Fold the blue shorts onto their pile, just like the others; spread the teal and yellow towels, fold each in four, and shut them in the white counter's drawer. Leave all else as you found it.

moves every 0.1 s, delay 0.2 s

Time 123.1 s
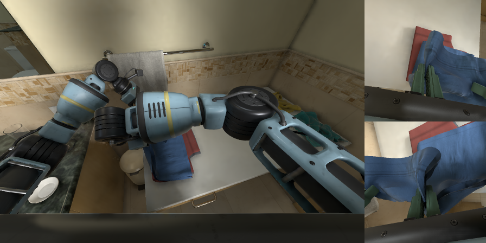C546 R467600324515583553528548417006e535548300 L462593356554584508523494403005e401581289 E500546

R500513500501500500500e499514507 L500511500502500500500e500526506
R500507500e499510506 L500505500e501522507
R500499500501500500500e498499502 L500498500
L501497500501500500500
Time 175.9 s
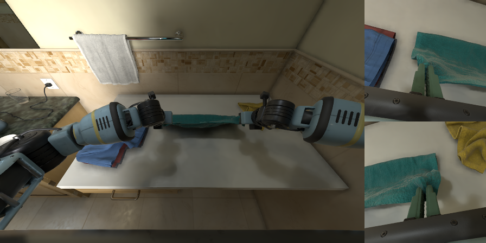C546 R572609350500578562600500500006e629547267 L476609350501578562600499499004e404573289 E500546

R500519477496500500500 L500519476496499500500
R500519476495500500500 L500519476496500500500
R500518476495500500500e504502494 L500518476496500500500
R500518476496500500500 L500518476495500500500
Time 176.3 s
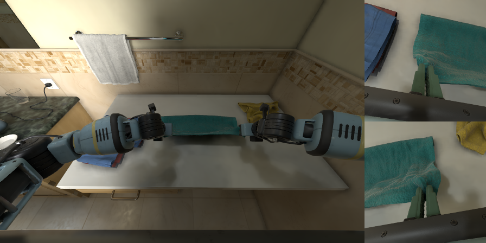C546 R572617340500582557600500500006e632550264 L476617340500582557600500500004e402577286 E500546

R500517476496500500500 L500517476495500500500
R501517475495500500500 L500517476495500500500
R501517475495500500500 L500517475496500500500
R500516475496500500500 L500517475496500500500e498508495
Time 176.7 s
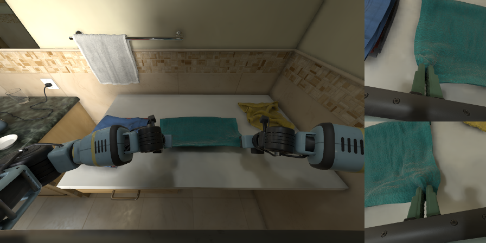C546 R572625329500586552600500500006e633552261 L476625329501586552600500499004e401582283 E500546

R500516474495500500500 L500516474495500501500e498507496
R500514475494500500500 L500514474494500501500e499507495
R500511479494500500500 L500512479494500500500
R500508484496500500500 L500508485495499500500
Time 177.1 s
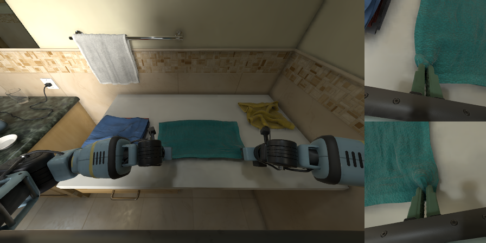C546 R573632317500589545600500500006e635554257 L476632318500589546600500499004e400585281 E500546

R500505492498500500500 L500504492
hold
R500500500
hold
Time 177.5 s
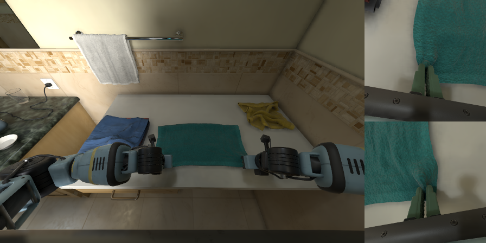C546 R573635312500591541600500500006e635554257 L476635312500591541600500500004e400587280 E500546

R500499500500500500522 L499500500500501500523
R502500500 L498500500
R503500501500500500540 L497500500500500500540
R505500501500500500535 L496500500500499500536
R506500500 L494500500
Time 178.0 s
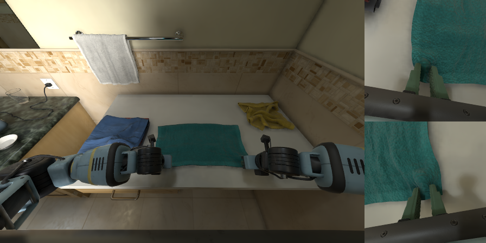C546 R573635312500591541600500500033e636554256 L475635312500591541600500499032e399587280 E500546

R506499500 L493500500
R506499500 L494499500
R506498500 L494498501
R506497500 L494497501
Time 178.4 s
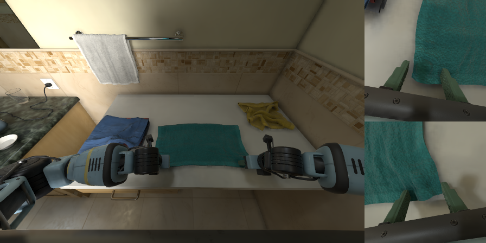C546 R575635312500591541600500500061e637554254 L473635312500591541600500500060e397586278 E500546

R504497500 L495497500
R503498500 L497498500
hold
R501499500 L500499500
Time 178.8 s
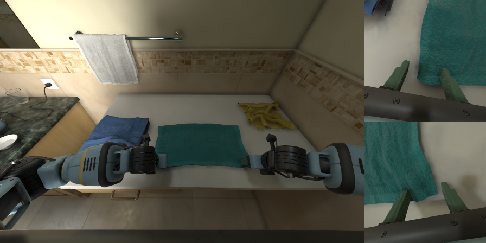C546 R578634312500591540600500500061e638553252 L470634312500591541600500500060e395586278 E500546

hold
hold
R500491501 L499490501
R501481502500500500481 L499480502500501500481
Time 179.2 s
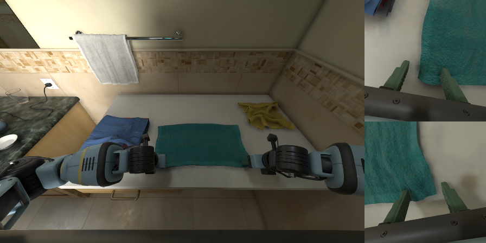C546 R578633312500591541600500500061e638553252 L470634312500591541600500500060e395585278 E500546

R501476503499502500500 L499476503500502500500e497486507
R501478505498505501500e500489502 L499477504499505501500
R501483506497510502500 L499482506499510501500
R501489506497514503500 L499489507499514501500
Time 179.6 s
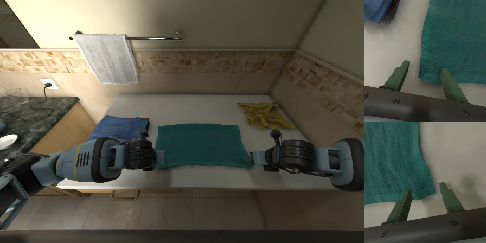C546 R578625313500592540600501498042e639549251 L470625313501591541600500497060e394580280 E500546

R500492506496515504500 L499492506498515502500
R500493506496516504500 L499493506498516502500
R500493507496516504500 L500493507498516502500
R500494507496515504500 L499493508498516502500
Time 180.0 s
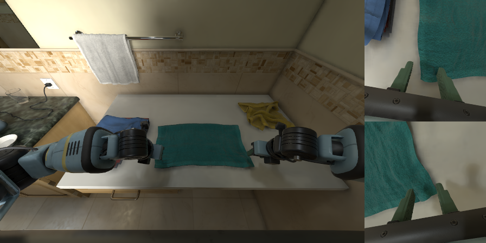C546 R579620316503594535597505477042e637548254 L470620316507592538597503477041e391575280 E500546

R500494507496515504500 L499493508499516501500
R500494507496516504500 L499494508499516501500
R500494508496516504500 L499495508498516502500
R500495509496515504500 L499495509498515502500
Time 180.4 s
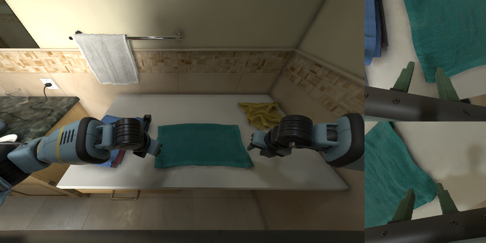C546 R579618319505596528588509454042e635547258 L469617319513593533588504453041e388571280 E500546

R500496509496515504500 L500496509498515502500e498490502
R500496509496515504500 L499496509499516502500e499490502
R499497509496515504500 L499496509499516502500e499492502
R499497510496516504500 L499497509498516501500
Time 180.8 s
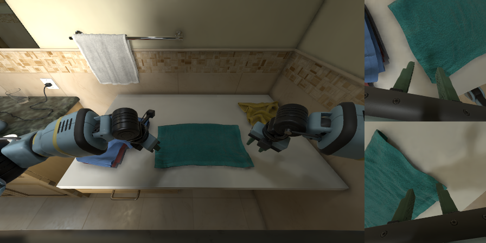C546 R579616323505598521574510434042e633546262 L469615323518595527575505434041e388568281 E500546

R499497511496516504500 L499497510498516501500
R499497511496515504500 L499498511498516502500
R499498511496515504500e493495510 L499498512498516502500
R499498512496515504500e492496511 L499497512499516502500
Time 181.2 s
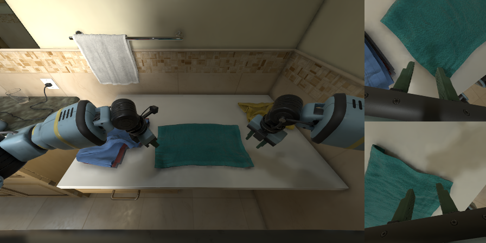C546 R578614327503599514556510418042e630546266 L469614327522596519556504417041e389565283 E500546

R499498513496516504500 L499498512499516502500
R498498513496516504500 L499498512499515502500
R498499513496515504500 L499499513498515502500
R498499513496515504500 L499500513498516502500
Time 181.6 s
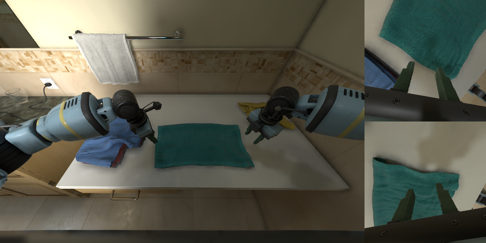C546 R578613332499600507534507406042e626545271 L468612332522597512534503406041e392563285 E500546

R498499514496515504500 L498500514498516502500
R498499514497515503500 L499499514499515502500
R498500512497512503500 L499499511499512501500e510494506
R499500509498509502500 L499500508499509501500
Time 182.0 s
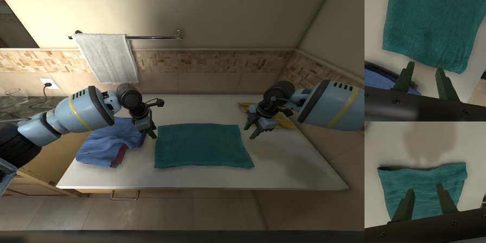C546 R577612338494600502511502401042e622546275 L467612339522598503511501401041e397562289 E500546

R499500505 L499500505500505501500
R500501501500501500500
L500500500
hold
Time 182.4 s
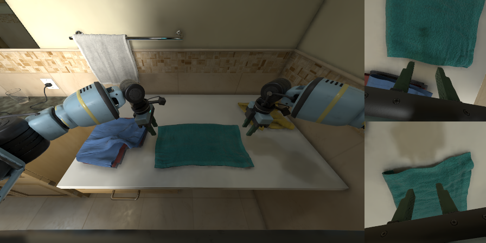C546 R576613342492600500500500400042e621546277 L467613342521598500499500400041e399561290 E500546

R500500499 L500501498500500500497
R500501491 L501501491500500500497
R500503482500500499500 L503503482
R499506472 L505506473500500501500
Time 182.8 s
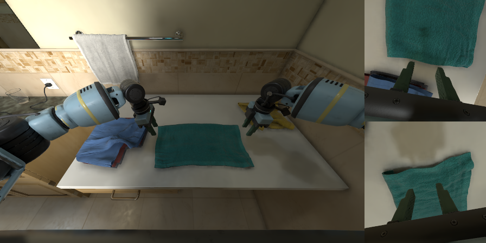C546 R576613341492600500500500400042e622546276 L467613341521598500499500400038e398562290 E500546

R498510466500500498500 L505509467500500502500
R499513466500500498500 L505512468500500502500
R499515470500500498500 L505514471499500502500
R499517475499500498500 L504516475499500502500e496505496
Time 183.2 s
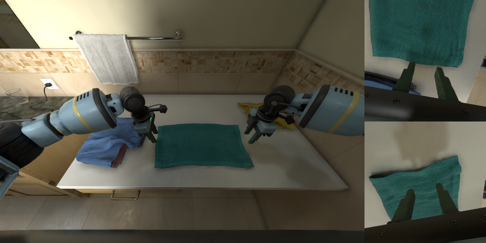C546 R576616328494600501500501400042e628548269 L469616329519598501499501400038e394564287 E500546

R499518479499500498500 L503518480500500502500
R500519485500500498500 L502520485
R500521489500500498500 L501521490500500502500
R500522494500500498500 L501522495
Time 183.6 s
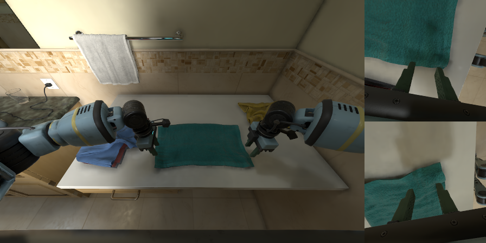C546 R575624318498600500500500400042e630550265 L471623319516599500499500400038e393568285 E500546

R500523499e496506505 L501523498
R500521500e496505505 L500521499
R500516501 L500517500
R500509500 L500508501
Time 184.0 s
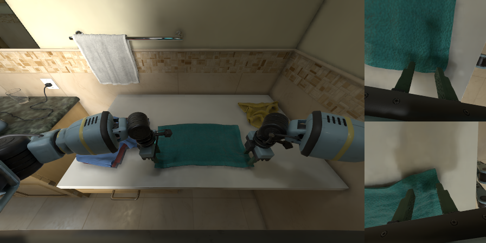C546 R575633316500600500500500400042e629553267 L471633316514599500499500400038e394572284 E500546

hold
hold
hold
R500500500 L500501500
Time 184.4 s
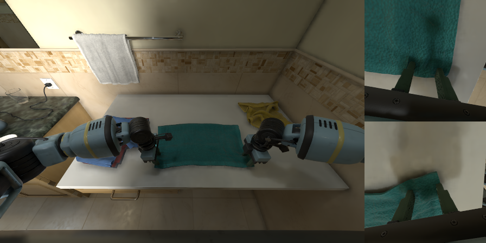C546 R575637316500600500500500400042e629554267 L471636316514599500499500400038e394573284 E500546

R500501500 L500502500
R500503500 L500503500
R500503500 L500503500
R500503500500500500497 L500502500
R500503501 L500502500
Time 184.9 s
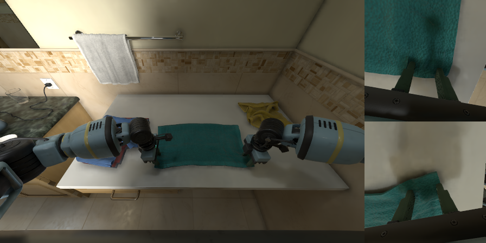C546 R575637316500600500500500400042e629555267 L471637316514599500499500400038e394574284 E500546

R500503500 L500503500
hold
hold
R500503500
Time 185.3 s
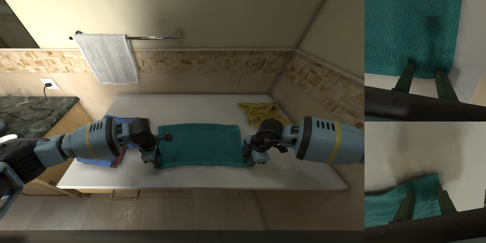C546 R575638316500600500500500400039e628555267 L471637316514599500499500400038e395574284 E500546

L500503500
R500502500
hold
L500502500
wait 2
R500502500500500500494 L500502500499500500494
L500503500
hold
R500503500 L500502500
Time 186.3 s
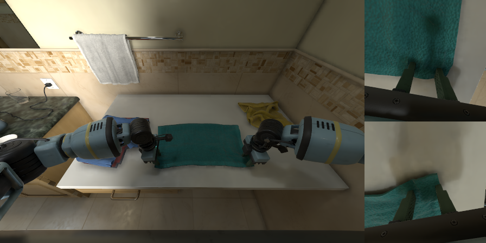C546 R575638316500600500500500400033e628555267 L471637316514599500499500400033e395574284 E500546

R500503500499500500494 L500502500500500500494
hold
R500502500500500500500 L500503500
hold
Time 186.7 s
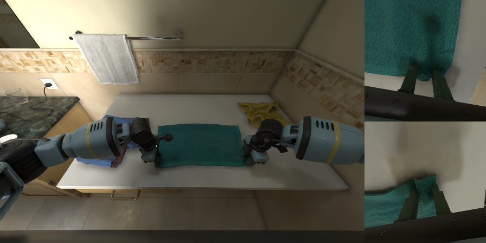C546 R575638316500600500500500400027e628555268 L471637316514599500499500400027e395574284 E500546

R501503500500500500494 L500502500500499500494
hold
L500503500
hold
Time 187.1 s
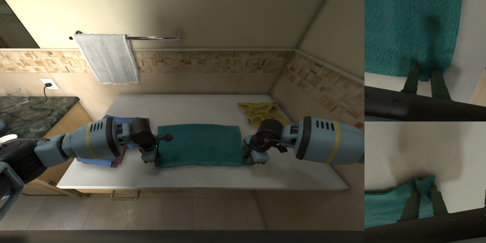C546 R575638316500600500500500400022e628555268 L471637316514599500500500400021e395574284 E500546

R501502500500500500494 L500502500500500500494
hold
R500503500
L500503500
R501503499499500500494 L500503500499500500494
hold
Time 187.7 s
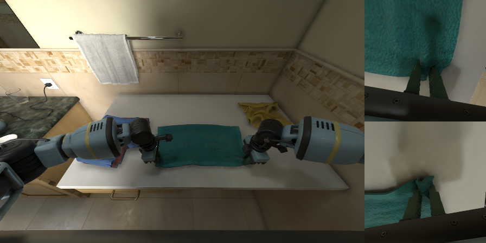C546 R575638316500600501500501400016e628555268 L471637316514599501500501400016e395574284 E500546

hold
L499502500
R500502500500500500496 L499502500500500501497
R500503500500500500504 L500503500500500501497
R501503500 L500503500500500500500
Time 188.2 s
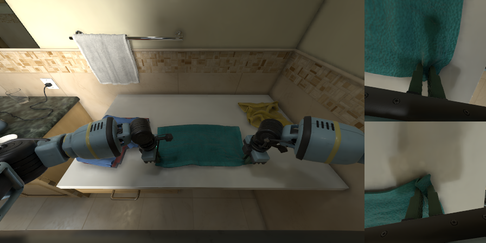C546 R575638316500600500500500400008e628555268 L471637316514599500500500400007e395574284 E500546

hold
R501503500500500500490 L500502500
hold
L500503500
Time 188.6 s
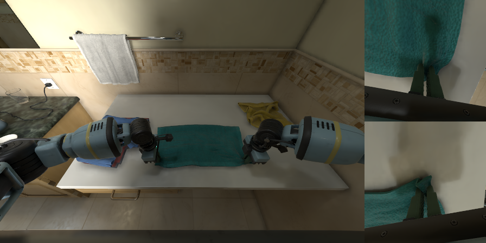C546 R575638316500600500500500400008e628555267 L472637316514599500500500400006e395574284 E500546

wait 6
L500502500
hold
R500502500
L500503500
R500503499
hold
hold
hold
hold
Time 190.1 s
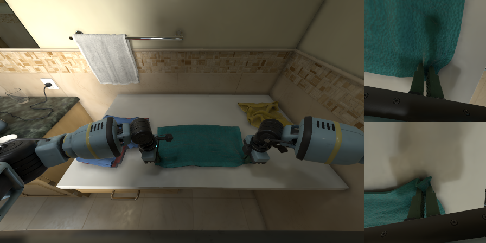C546 R575638316500600501500501400006e628555267 L471637316514599500500500400006e395574284 E500546

hold
L500502500
hold
hold
L500503500
hold
hold
hold
hold
L500502500
hold
hold
L500503500
hold
hold
hold
hold
L500502500
hold
hold
L500503500
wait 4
L500502500
hold
hold
L500503500
hold
hold
hold
L500502500
hold
hold
L500503500
hold
hold
hold
L500502500
hold
hold
R501496501500500500500 L499496501501500500500
R501488502501501500500 L499488502502500500500
R501477504503501500500 L499477504503500500500
R501470506504500499500 L498471506504500500500
R502467509505500499500 L498469509505500500500
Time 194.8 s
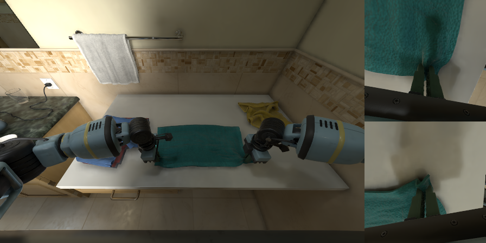C546 R576634316500600502499502400005e630553266 L471634317514599502500502400006e394572284 E500546

R502468512505500500500 L499469511506500500500
R501469514505500500500 L499469513506500500500
R501469516506500500500e501487499 L499469515506500500500
R501470517507500500500e500486500 L499469517506500500500
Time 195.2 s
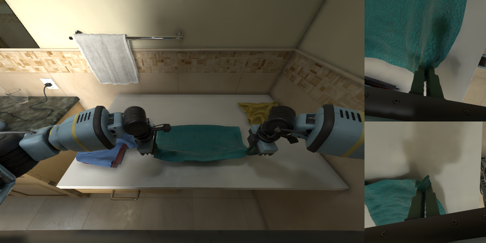C546 R576620321500600509499509400005e631548264 L471620321514598510500511401006e392566285 E500546

R501471519507500500500 L499470519506500500500
R501471520506500500500 L499471520505500500500e502483505
R500470522506500500500 L500470522506500500500
R500472522506500500500 L500471522506500500500
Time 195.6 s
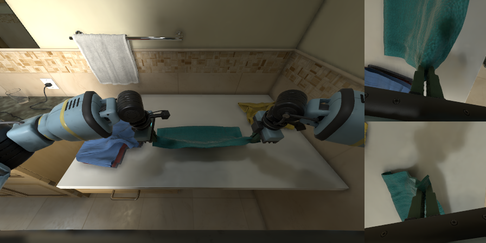C546 R577607329500598519499519402005e631543265 L470607329514597519500519402006e393559287 E500546

R500472522506500500500 L499472522506500500500
R501472522506500500500 L499471522506500500500
R501473521506500500500 L500472521506500500500
R500474521506500500500 L500473521505500500500
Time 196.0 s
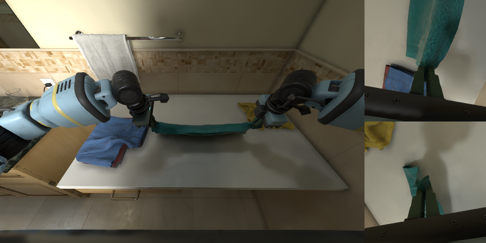C546 R577594338500596527500527404005e629539267 L470594339514595528500528404006e395553289 E500546

R500473522505500499500 L499474521504500500500
R501474523504500499500 L499474522504500500500
R501475523504500500500 L499474523504500500500
R501474524505500500500e490488509 L500474523505500500500
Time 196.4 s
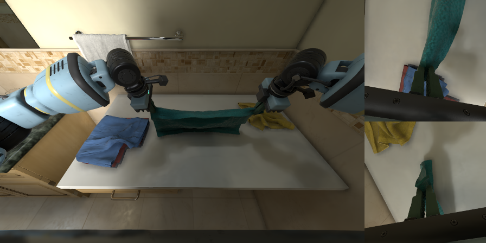C546 R577582348501594534500534406005e625536271 L470582348514593534500535406006e398548291 E500546

R500475524505500500500 L500475523505500500500
R500475525505500500500 L500475525504500500500
R500476525505500500500 L499476525504500500500e514484506
R500476526505500500500 L499477525504499500500e512484504
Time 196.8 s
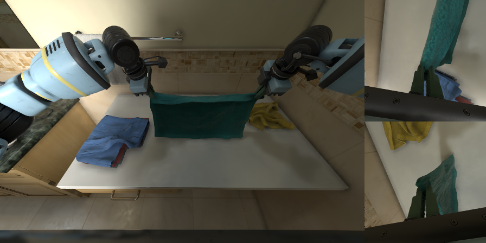C546 R577571359500592540500540408005e621532275 L470571359514590540499541409006e403542294 E500546

R500477526504500500500 L499477526505499500500
R500477527504500500500 L500477527505500501500
R501477527505500500500 L500477526504500500500
R501483522504500500500 L500482521503500500500
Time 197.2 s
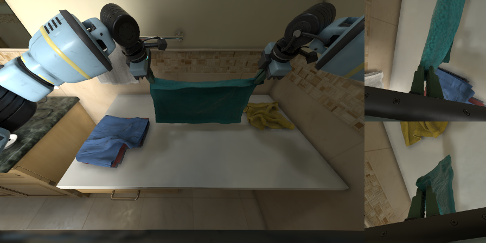C546 R577561370500589545500545411005e613528281 L469560370514588546500546411006e410536296 E500546

R500488516503500499500 L500488515503500500500
R500493508 L500493508
R500497502
hold
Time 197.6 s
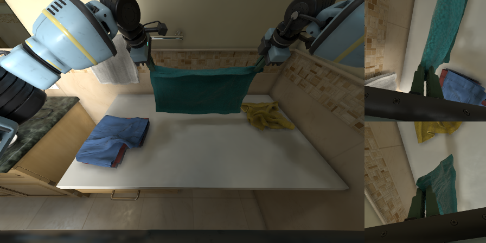C546 R577554379500587549500549413005e608526284 L470553378514586549500550413006e415533297 E500546

hold
hold
hold
hold
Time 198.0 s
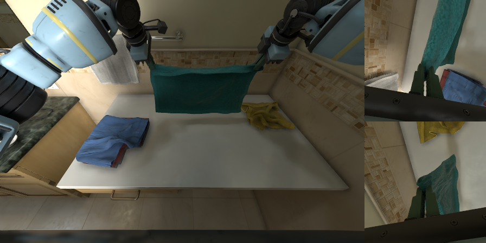C546 R578554379501587549500549413005e608526284 L470553379514586549500550413006e415533297 E500546

hold
hold
hold
hold
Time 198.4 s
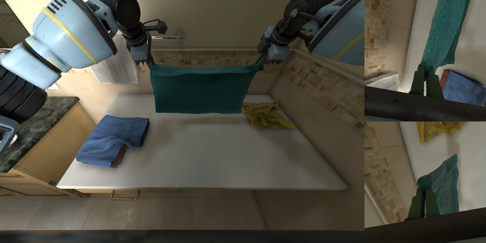C546 R578554379501587549500549413005e608526284 L470553379514586549500550413006e415533297 E500546

hold
hold
hold
hold
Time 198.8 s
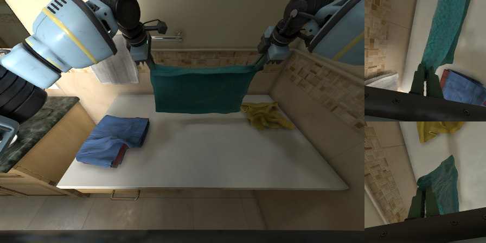C546 R578554379501587549500549413005e608526284 L470553379514586549500550413006e415533297 E500546

hold
hold
hold
hold
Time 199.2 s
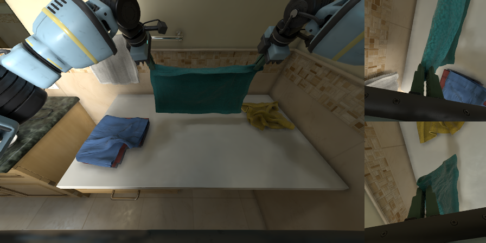C546 R578554379501587549500549413005e608526284 L470553379514586549500550413006e415533297 E500546

hold
hold
hold
hold
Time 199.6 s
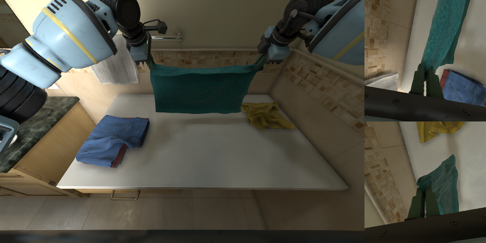C546 R578554379501587549500549413005e608526284 L470553379514586549500550413006e415533297 E500546

hold
R500504497 L500504497
R500509493 L500509493
R500515488501500501500 L499515489
R500517485 L499518486
